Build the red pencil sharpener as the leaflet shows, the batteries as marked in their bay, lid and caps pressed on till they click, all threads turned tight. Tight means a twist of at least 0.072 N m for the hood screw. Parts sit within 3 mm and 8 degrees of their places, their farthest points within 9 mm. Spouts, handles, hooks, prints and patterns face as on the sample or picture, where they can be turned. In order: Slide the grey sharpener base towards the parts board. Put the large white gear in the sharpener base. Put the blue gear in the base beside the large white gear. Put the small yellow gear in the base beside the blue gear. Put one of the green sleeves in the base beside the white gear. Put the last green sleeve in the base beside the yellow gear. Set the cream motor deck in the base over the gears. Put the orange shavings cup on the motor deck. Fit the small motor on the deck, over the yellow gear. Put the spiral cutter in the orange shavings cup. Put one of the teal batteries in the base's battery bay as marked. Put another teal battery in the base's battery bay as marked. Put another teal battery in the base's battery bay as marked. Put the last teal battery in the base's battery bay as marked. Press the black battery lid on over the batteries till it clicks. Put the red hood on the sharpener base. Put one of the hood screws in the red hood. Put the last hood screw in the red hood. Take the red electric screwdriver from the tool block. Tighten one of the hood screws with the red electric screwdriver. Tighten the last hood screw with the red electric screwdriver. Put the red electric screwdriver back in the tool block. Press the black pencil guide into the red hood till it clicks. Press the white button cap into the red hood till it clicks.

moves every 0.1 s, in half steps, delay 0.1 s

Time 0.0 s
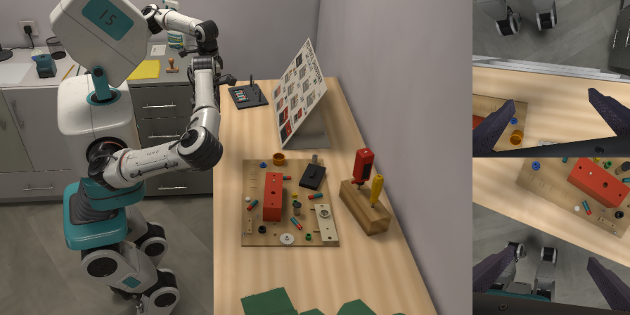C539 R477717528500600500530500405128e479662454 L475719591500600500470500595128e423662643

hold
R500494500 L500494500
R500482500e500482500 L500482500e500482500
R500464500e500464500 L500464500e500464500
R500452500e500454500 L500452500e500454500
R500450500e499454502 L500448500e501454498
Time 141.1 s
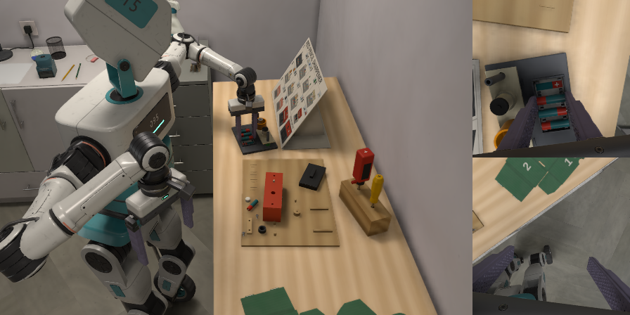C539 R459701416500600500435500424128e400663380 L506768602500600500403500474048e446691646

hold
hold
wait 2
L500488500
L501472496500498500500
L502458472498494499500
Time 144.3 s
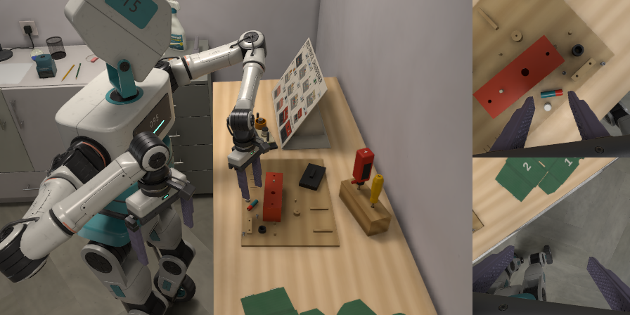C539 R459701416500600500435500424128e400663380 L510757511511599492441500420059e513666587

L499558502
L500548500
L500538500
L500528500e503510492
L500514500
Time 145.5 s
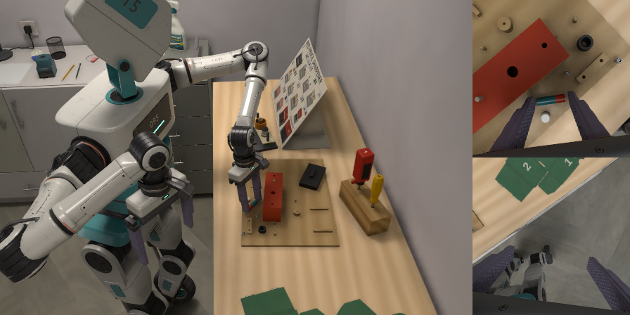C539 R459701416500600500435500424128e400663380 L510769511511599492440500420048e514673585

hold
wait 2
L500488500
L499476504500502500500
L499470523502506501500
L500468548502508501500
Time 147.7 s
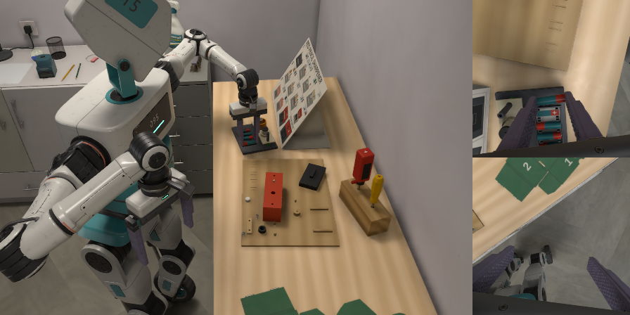C539 R459701416500600500435500424128e400663380 L508762590500600498404500470048e454688645

L501514532503506499500
L500508514
hold
hold
L501500498
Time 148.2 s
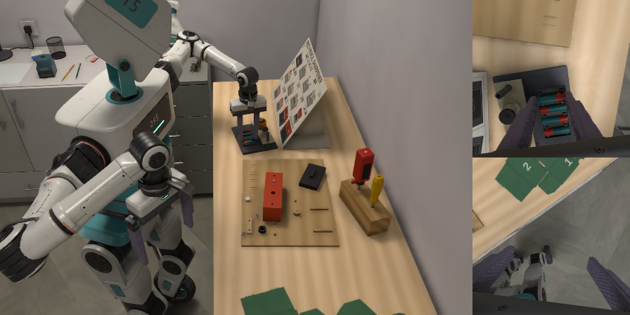C539 R459701416500600500435500424128e400663380 L508765596500600500403500474048e452688645

hold
L501500498
hold
L501500498
hold
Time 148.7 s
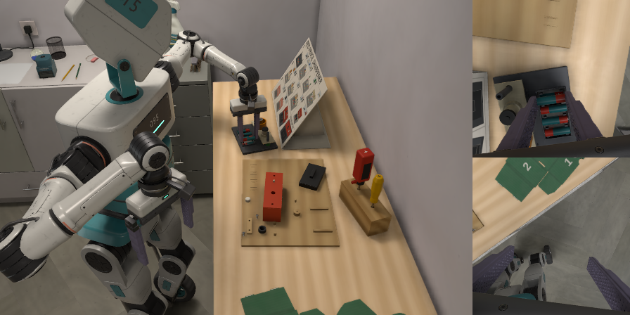C539 R459701416500600500435500424128e400663380 L508765596500600500403500474048e452688645

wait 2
L500504500
L499508502
L499510502
L499512502
L500512500
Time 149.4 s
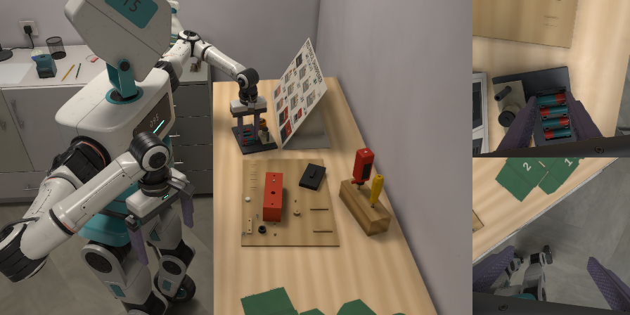C539 R459701416500600500435500424128e400663380 L508766596500600500403500474048e452688645

L500512500
L500510500
L500512500
hold
hold
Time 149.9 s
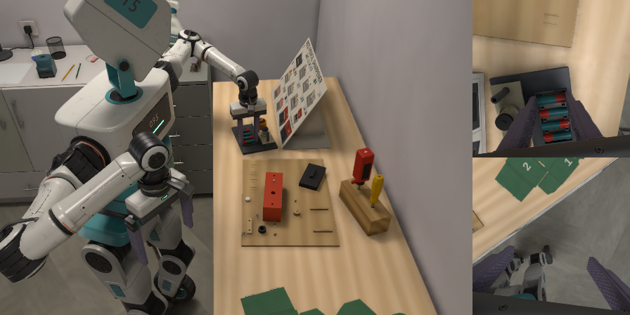C539 R459701416500600500435500424128e400663380 L508768596500600500403500474048e453688645

L500506500500500500510
L500502500500500500508
hold
hold
hold
L498502499
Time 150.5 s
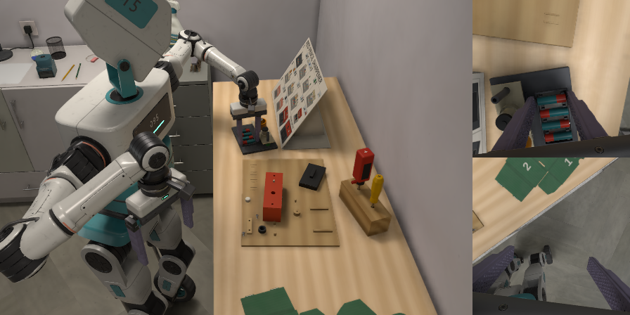C539 R459701416500600500435500424128e400663380 L508768596500600500403500474056e453688645

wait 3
L498490499
L499476497e494506501
L507454493500504500500e503508499
L516438487500510500473
L534434470500518500500
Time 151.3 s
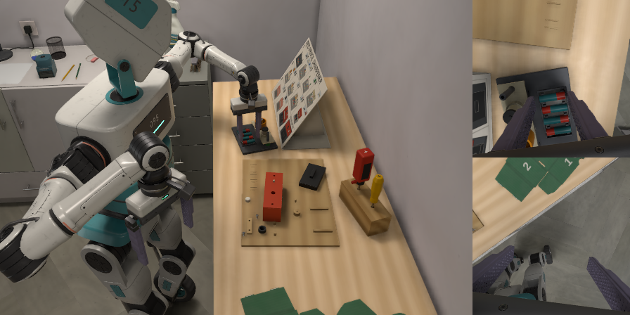C539 R459701416500600500435500424128e400663380 L510759595500600500403500478056e454688645

L552440450500522500500
L564452439502524501500
L571464436500524500500
L573476433498526499500
L574484431498526499500e587454445
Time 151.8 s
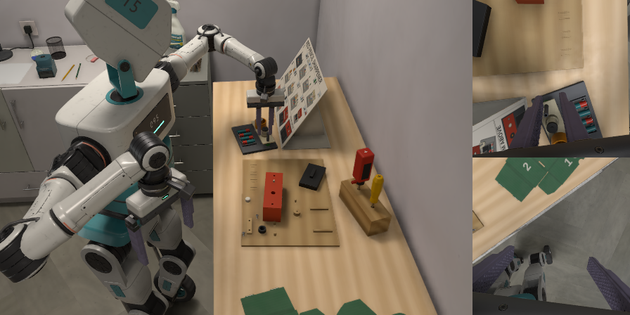C539 R459701416500600500435500424128e400663380 L527747579500600500400500500029e478678636

L574490431500526500500e585458436
L577494431500526500500e576464432
L575502430498528499500
L576504432499526497500
L574508431499524497500
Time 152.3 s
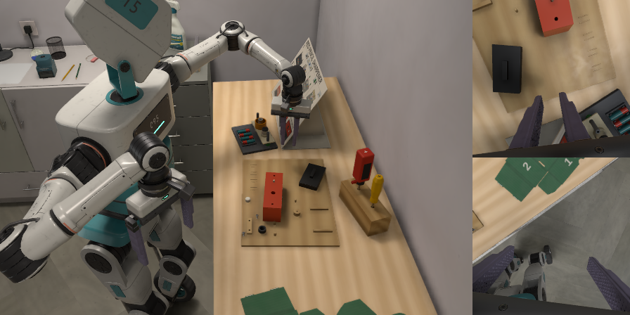C539 R459701416500600500435500424128e400663380 L547746560499600500403499525029e499669616

L573512433498524499500
L566516440498520499500
L554520451499514497500
L538520468499510497500
L523516484
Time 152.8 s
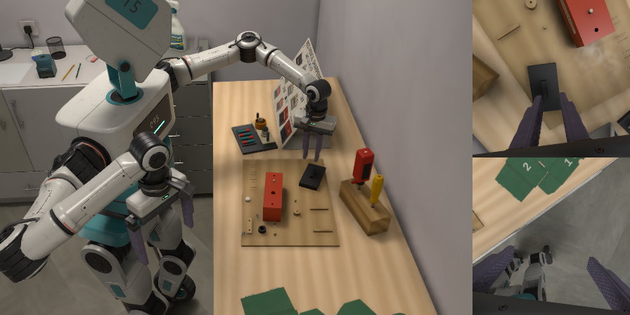C539 R459701416500600500435500424128e400663380 L563751545499600500409499541029e510671597

L509510494
hold
hold
L501500503500502500500
hold
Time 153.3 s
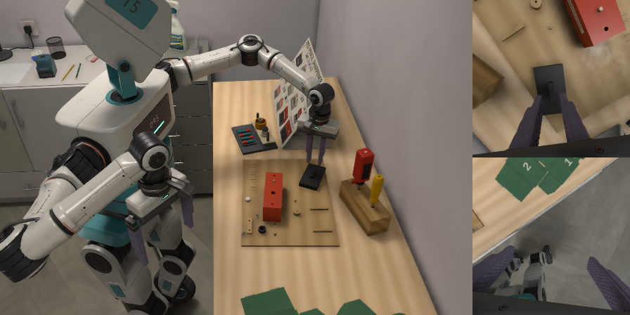C539 R459701416500600500435500424128e400663380 L564752545500600500409500541029e511672596

L500500500
hold
hold
hold
L499500502
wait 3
L500508500500498500500
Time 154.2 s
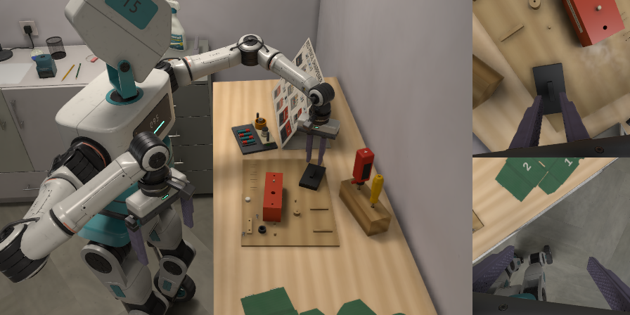C539 R459701416500600500435500424128e400663380 L564752545500600500409500542029e511672597

L500520500
L500534500
L501544498500498500500e506512492
L501544498
L500540500
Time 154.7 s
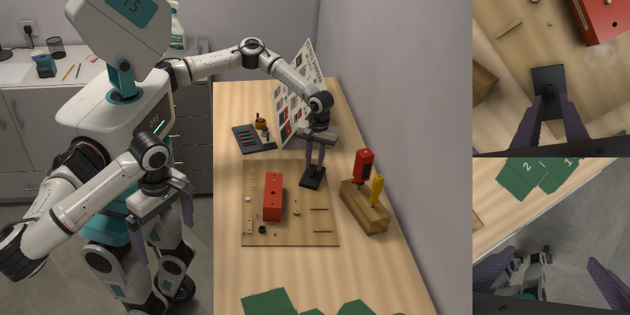C539 R459701416500600500435500424128e400663380 L564760545500600500408500540029e511674596

L499532502
L500522500
L500510500
L500504500
hold
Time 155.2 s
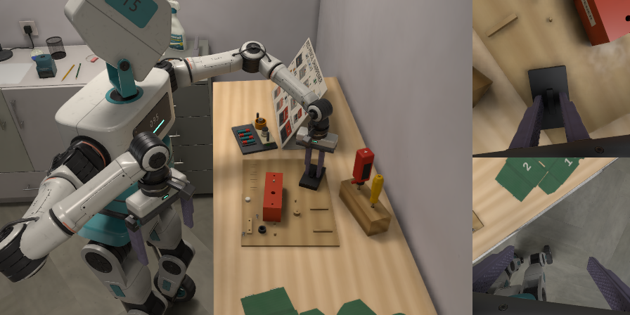C539 R459701416500600500435500424128e400663380 L564766545500600500408500540029e512677595

L500500500500500500471
hold
hold
hold
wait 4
L500488500
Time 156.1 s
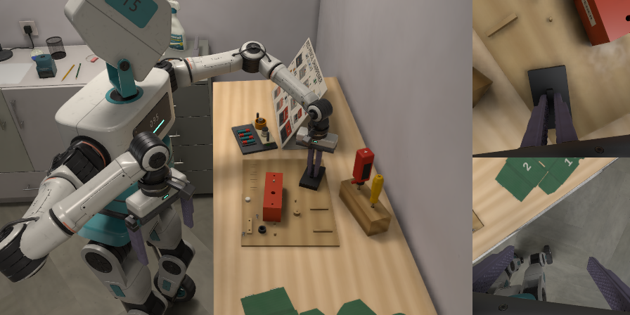C539 R459701416500600500435500424128e400663380 L564766545500600500408500540011e512677595

L499474502
L489458509500496500500
L477448523500492500500
L461448541500486500500
L443454558502482501500
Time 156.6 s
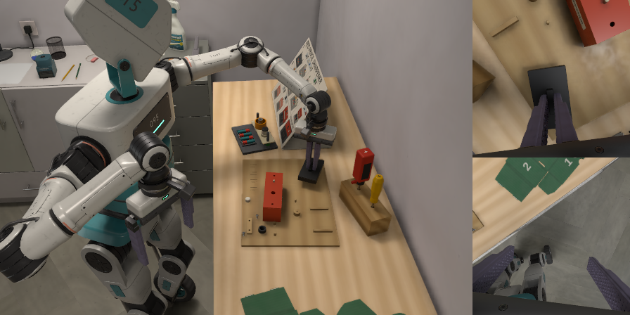C539 R459701416500600500435500424128e400663380 L561756548501600500407501536011e508672603

L433464569502478501500
L429472571499478502500
L428478572499476502500e437502578
L428482572501474503500e430504574
L427486574501474503500
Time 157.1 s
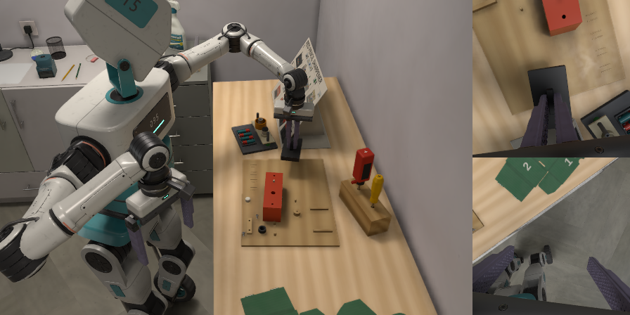C539 R459701416500600500435500424128e400663380 L543748567501600499401501516011e491671626

L427488574501476503500
L429492575501476503500
L429496575502474501500
L427500574502476501500
L427506574501478503500
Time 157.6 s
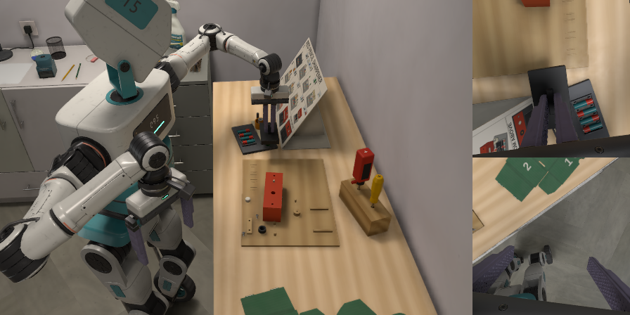C539 R459701416500600500435500424128e400663380 L523745587501600499400501492011e467683642

L429514575501478503500
L432524570502480501500
L449540552502484501500
L469552532502490501500e450524500
L486548514
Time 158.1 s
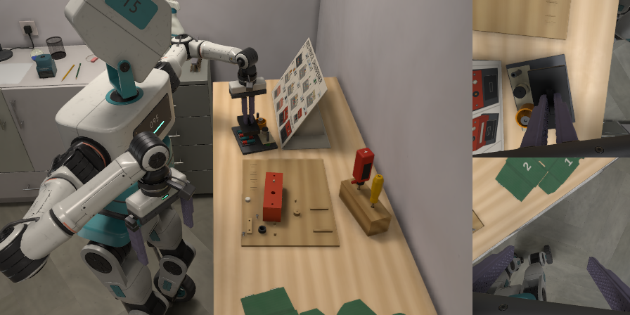C539 R459701416500600500435500424128e400663380 L506752604501600500403501475011e443694646

L498532503
L500516500
L500504500
hold
hold
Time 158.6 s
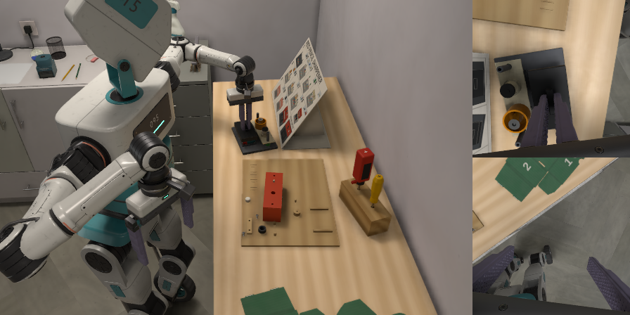C539 R459701416500600500435500424128e400663380 L505758605501600500403501474011e442694646

L500508500500496500500
L502516501
L502516501
L500514500
L500516500
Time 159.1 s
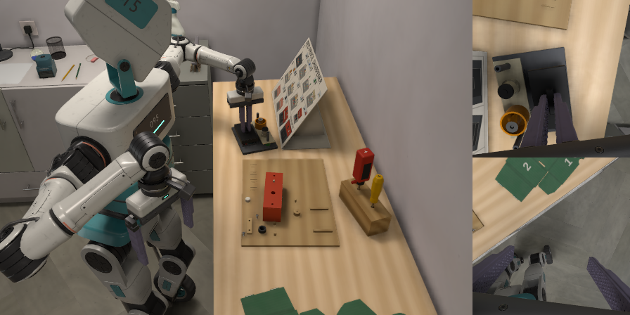C539 R459701416500600500435500424128e400663380 L506762605501600500404501473011e442694646

L500518500
L500518500
L500518500
L500522500
L500518500498498503500
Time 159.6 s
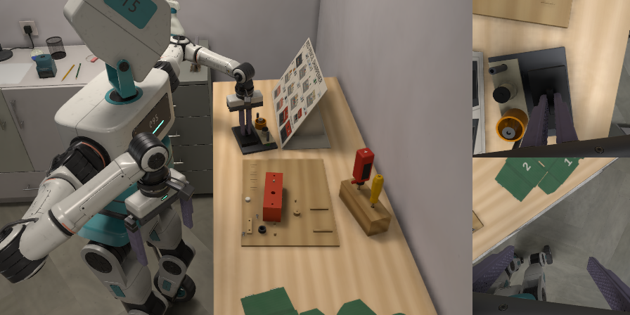C539 R459701416500600500435500424128e400663380 L506765605500600500404500473011e443693646

hold
hold
hold
L500506500
L499498502
L500496500
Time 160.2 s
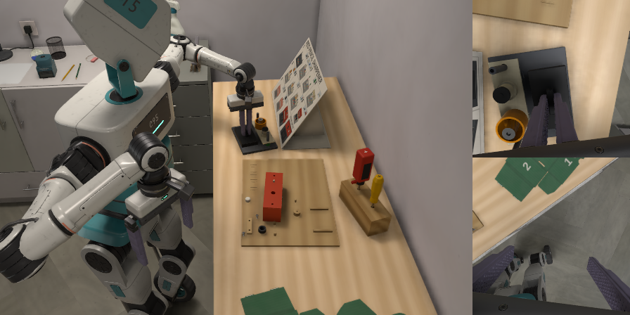C539 R459701416500600500435500424128e400663380 L506765605500600500404500473011e443693646

hold
hold
hold
L500500500500500500500
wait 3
L500500500500500500510
L500500500500500500508
hold
hold
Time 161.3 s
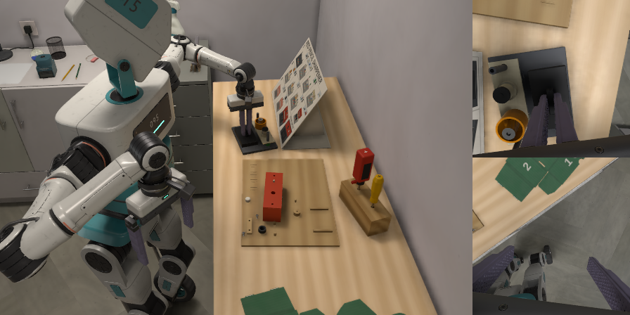C539 R459701416500600500435500424128e400663380 L506765605500600500404500473011e443693646

hold
hold
hold
hold
L500488500
L499476497
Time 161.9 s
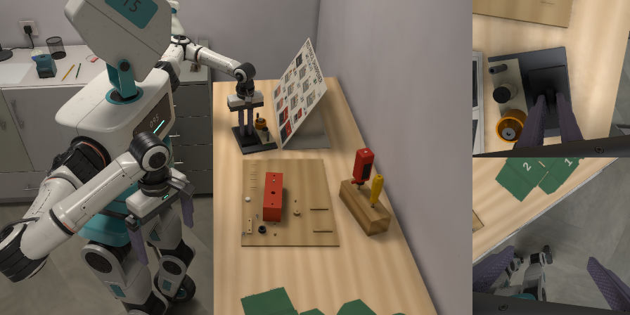C539 R459701416500600500435500424128e400663380 L506765605500600500404500473019e443693646

L504462483
L508454462500504500540
L516456436500508500540
L520466415500510500540
L524476406499512502540
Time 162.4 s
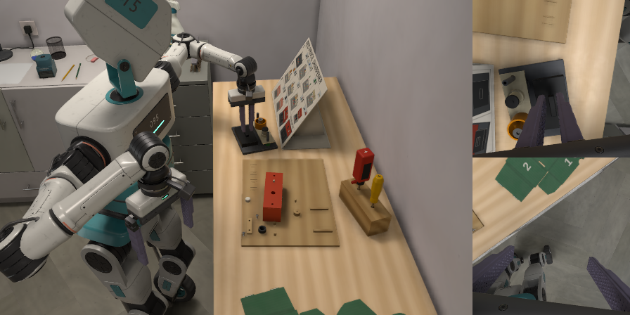C539 R459701416500600500435500424128e400663380 L508754594501600500403501477033e455688645

L523482403499512502536
L523486403500512500500
L524488401500512500500
L524490401498514499500e595452440
L524492401498514499500e586454435
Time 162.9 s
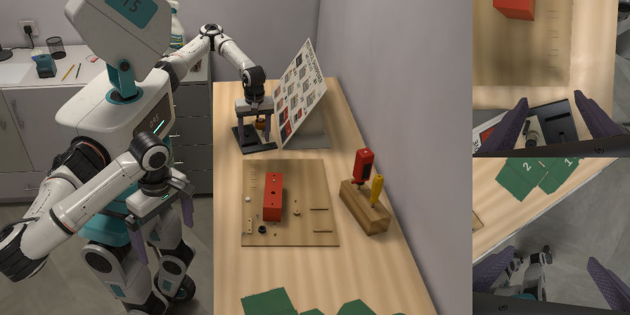C539 R459701416500600500435500424128e400663380 L515750568500600501401500488080e483675632

L524492401498514499500e580458426
L524494401497514501500e574464417
L524494401497512501500
L523496403498512499500
L523498403498512499500
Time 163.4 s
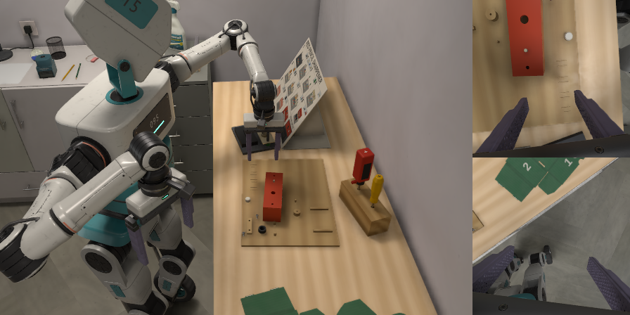C539 R459701416500600500435500424128e400663380 L520748544500600500400500499080e500666614

L523498403498512499500
L521500413498510499500
L518500426498508499500
L514500447
L509500468498502499500
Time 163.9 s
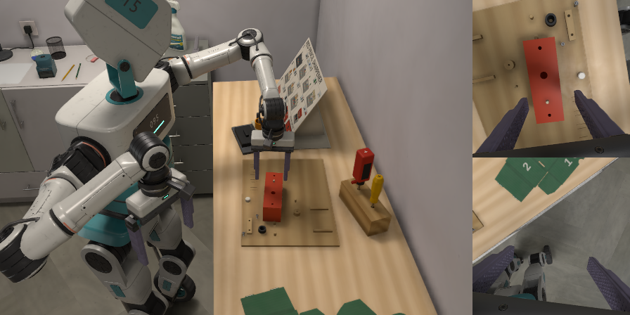C539 R459701416500600500435500424128e400663380 L527748518500600500400500509080e512665589

L504500486
hold
L500500500500500500500
hold
hold
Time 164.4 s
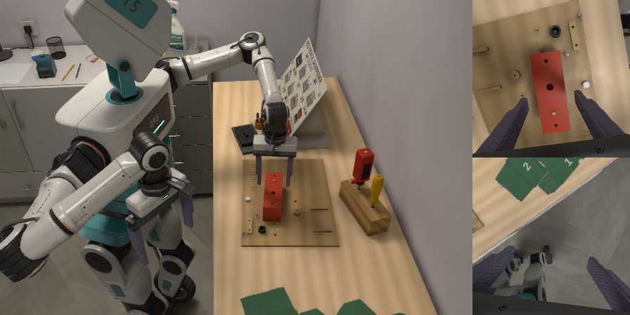C539 R459701416500600500435500424128e400663380 L527748515500600500401500510080e513665587

L501508503
L501520503
L502532501e502506497
L500538500
L500538500
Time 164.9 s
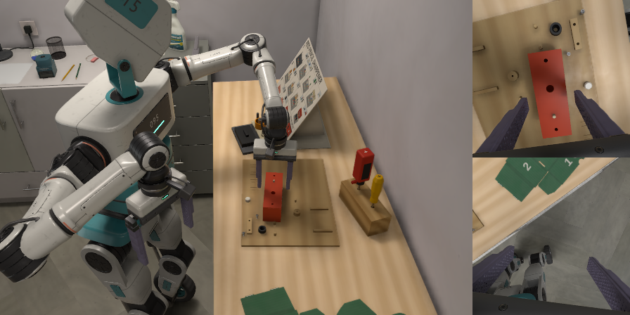C539 R459701416500600500435500424128e400663380 L527754515500600500401500510080e513667586

L500538500
L500532500
L498524499
L500512500
hold
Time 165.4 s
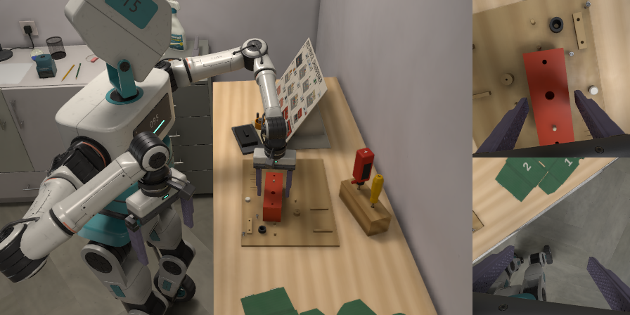C539 R459701416500600500435500424128e400663380 L527761515500600500400500510080e514671585

L500502500
L500500500500500500466
L500500500
hold
hold
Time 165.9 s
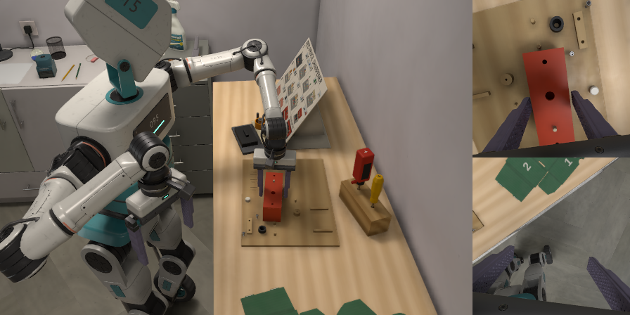C539 R459701416500600500435500424128e400663380 L527762515500600500400500510058e514671585

hold
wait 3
L500488500
L500474500
L500464507500490500500
L500460514500478500500
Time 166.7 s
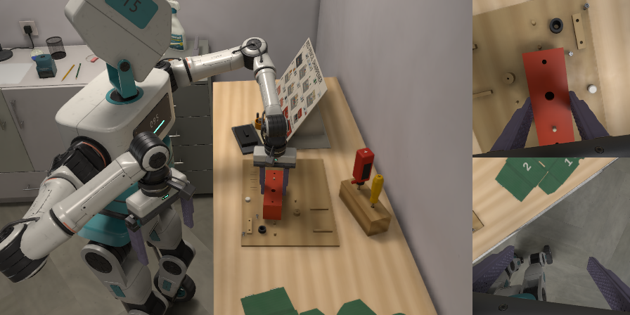C539 R459701416500600500435500424128e400663380 L527757516500600500400500507058e513669587

L498464525500470500500
L497472534500466500500
L499478538500464500500
L498482539500462500500
L499486538502462501500
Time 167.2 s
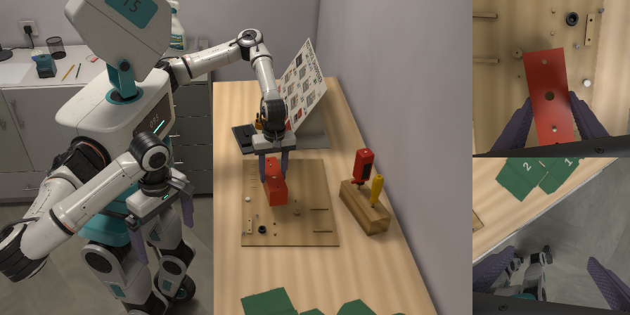C539 R459701416500600500435500424128e400663380 L527750525500600500403500475058e510665596

L497488537502462501500e485488531
L499488535500464500500
L497488537500464500500
L499490535500462500500
L499490535500462500500
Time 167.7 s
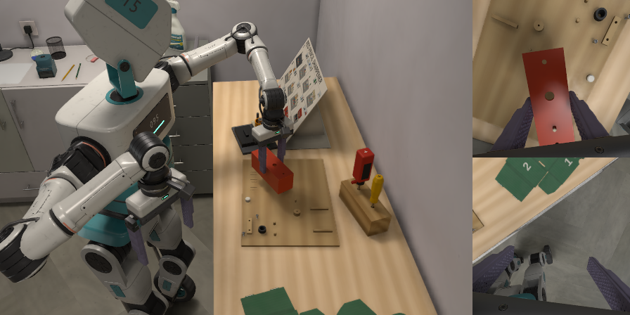C539 R459701416500600500435500424128e400663380 L526747534500600500418500443058e505664605

L499490535502464501500
L497492534502464501500
L498494532500462500500
L500494533500462500500
L498494532500464500500
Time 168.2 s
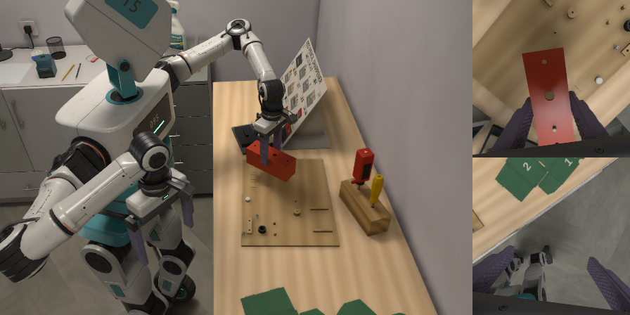C539 R459701416500600500435500424128e400663380 L526745543500600500440500420058e501664612

L498494532502464501500e481496526
L498494532502464501500
L498492532500462500500
L498494532501462498500
L498494532501464498500
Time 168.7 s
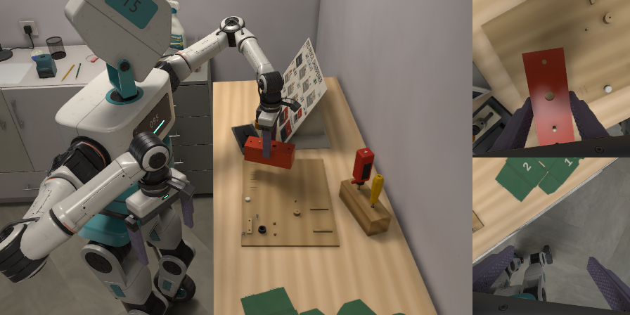C539 R459701416500600500435500424128e400663380 L525743552500600500475500403058e495666620

L499496531500464500500
L499496531500464500500
L498494532502462501500
L498494532502462501500
L499496531500464500500
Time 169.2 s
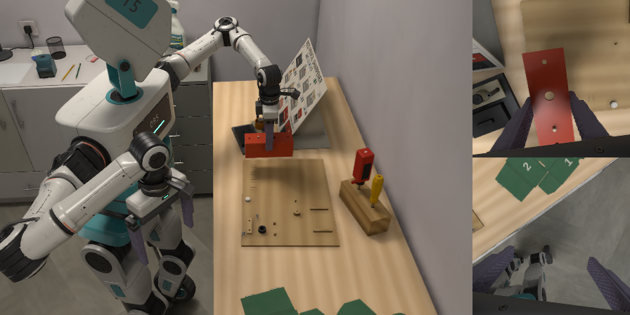C539 R459701416500600500435500424128e400663380 L525742561500600500511500401058e489668627

L499496531500464500500
L499496531500462500500
L498496532500462500500
L498496532500464500500
L498496532500464500500
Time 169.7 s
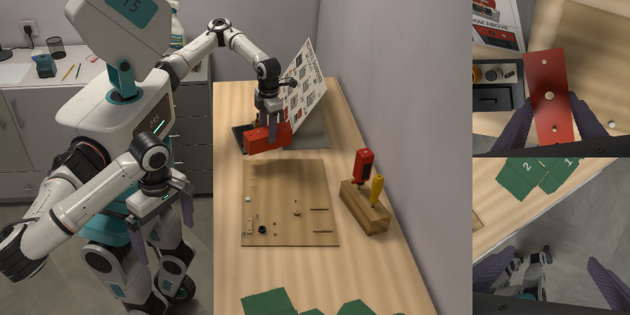C539 R459701416500600500435500424128e400663380 L525741570500600500544500410058e483672632

L498496532502462501500
L498496532503462499500
L498498532501464498500
L498498532500464500500
L498498532500464500500
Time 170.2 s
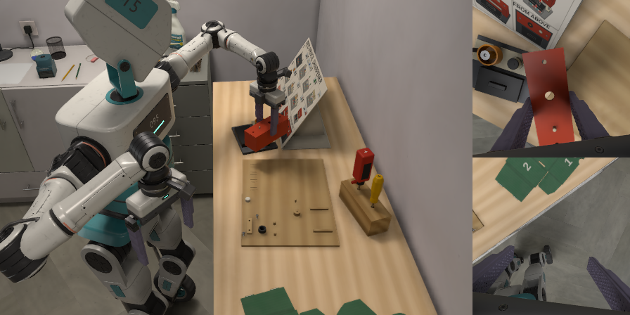C539 R459701416500600500435500424128e400663380 L524741578500600500573500431058e477676637

L499496535500462500500
L499496535500462500500
L499498535502464501500
L499500535502464501500
L497500537500462500500
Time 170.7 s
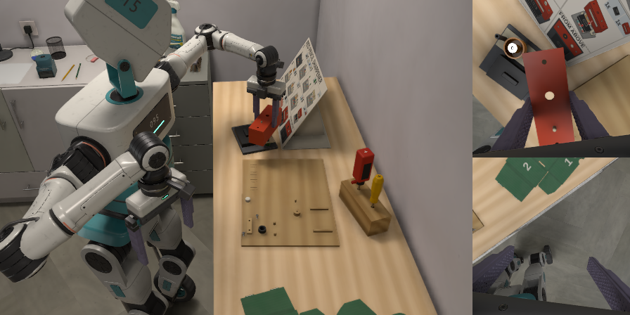C539 R459701416500600500435500424128e400663380 L524740588500600500592500461058e470680640

L497498537500462500500
L497498537500464500500
L498500539500464500500
L500500540500462500500e477522506
L499500542502462501500e478524505
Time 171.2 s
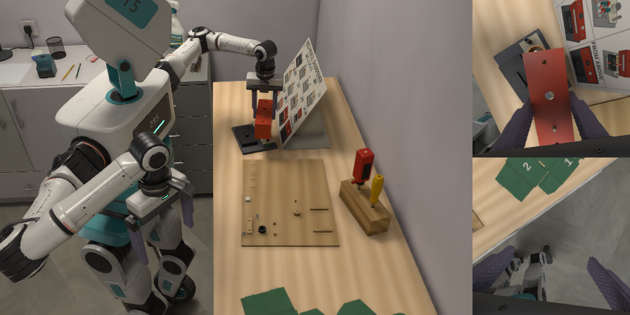C539 R459701416500600500435500424128e400663380 L523740598500600499600500496058e463685643

L496502543502464501500
L498504539500468500500
L497508537500472500500
L500508526501478498500
L499508516503486499500
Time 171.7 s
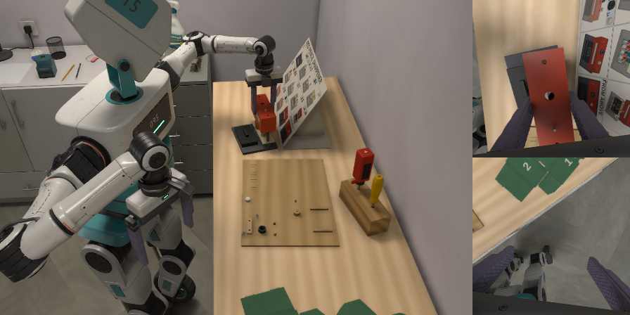C539 R459701416500600500435500424128e400663380 L523742608500600500597500524058e458690644

L500504507
hold
hold
hold
L499504497497500501500
L499508497
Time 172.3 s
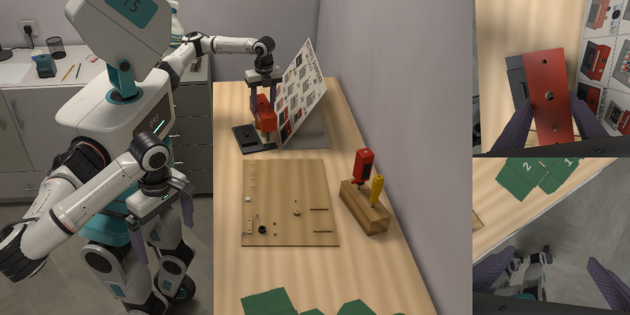C539 R459701416500600500435500424128e400663380 L523742609500600501596500526058e458690644

L498510499
L500510500
L500510500
L500510500
L498516499
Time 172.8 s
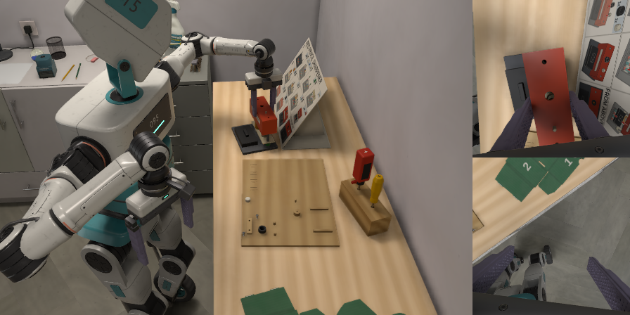C539 R459701416500600500435500424128e400663380 L522746609500600500596500527058e457690644

L498522499
L500530500
L502534501
L500536500
L500536500
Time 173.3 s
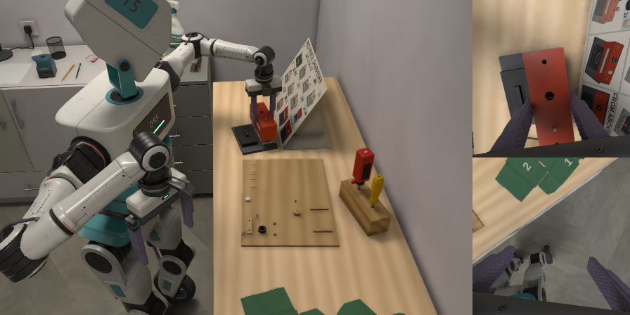C539 R459701416500600500435500424128e400663380 L522753609500600500596501527058e456690644

L500532500
L500528500
L500520500
L500512500
L500506500
